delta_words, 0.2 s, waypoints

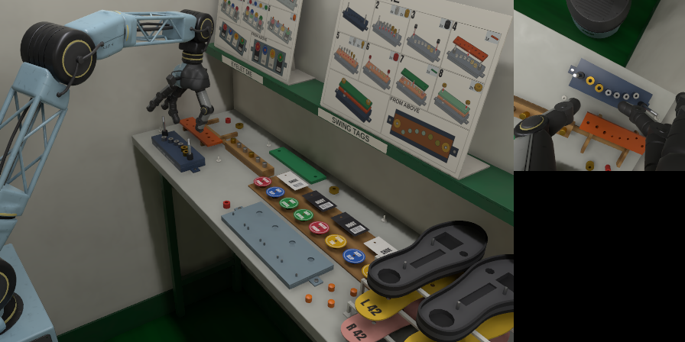R -212 665 1431, -13 98 -13, -82 -4 56, 65, tips 0 -45 176, 30 124 157, 0 43 178, -30 121 161. Base. Camera 783, 0 51 86, 100 1 0

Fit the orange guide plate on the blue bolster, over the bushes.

R right 2 down 7 away 18 tipaway 2 cw 16 tipright 2 open 1t500500500i500500500m500500500r500504497 B500500500
